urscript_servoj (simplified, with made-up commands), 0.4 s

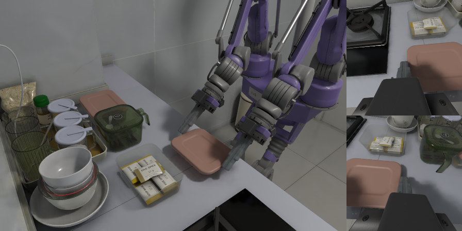R joints -28 32 120 -34 44 43, 622 82 46, 73 -1 -69, -1 -100 1, 0. L joints 11 24 124 14 38 -18, 621 277 46, 71 1 -71, 1 -100 -1, 0. Torso joints 283. Camera 1054 594 546, -50 -66 -55, -81 59 3
right: servoj([-0.4913, 0.5513, 2.1005, -0.5991, 0.7739, 0.7550])
right: rq_move(255)
left: servoj([0.1979, 0.4112, 2.1590, 0.2400, 0.6699, -0.3100])
left: rq_move(255)
set_torso([0.283])

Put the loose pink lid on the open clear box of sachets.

right: servoj([-0.4445, 0.5918, 1.8750, -0.5301, 0.7455, 0.6821])
right: rq_move(254)
left: servoj([0.1650, 0.4534, 1.9304, 0.2007, 0.6708, -0.2694])
